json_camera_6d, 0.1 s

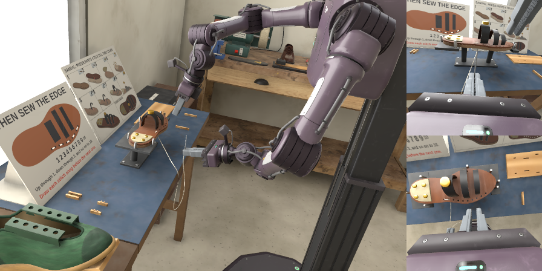R -93 -87 1220, -43 77 47, 22 -41 88, 10. L -54 55 1168, -93 -2 36, 34 -41 85, 1. Base. Camera 646, 14 -89 -44
{"right": {"position": [-0.093, -0.087, 1.220], "rotation": [-0.875, -0.484, -0.008, 0.220, -0.412, 0.884], "gripper": 0.010}, "left": {"position": [-0.054, 0.055, 1.168], "rotation": [-0.130, -0.913, -0.386, 0.340, -0.407, 0.848], "gripper": 0.001}, "base": [0.000, 0.000, 0.000]}

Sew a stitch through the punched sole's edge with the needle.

{"right": {"position": [-0.093, -0.087, 1.220], "rotation": [-0.875, -0.484, -0.008, 0.220, -0.413, 0.884], "gripper": 0.010}, "left": {"position": [-0.079, 0.050, 1.197], "rotation": [-0.102, -0.924, -0.369, 0.337, -0.381, 0.861], "gripper": 0.000}, "base": [0.000, 0.000, 0.000]}
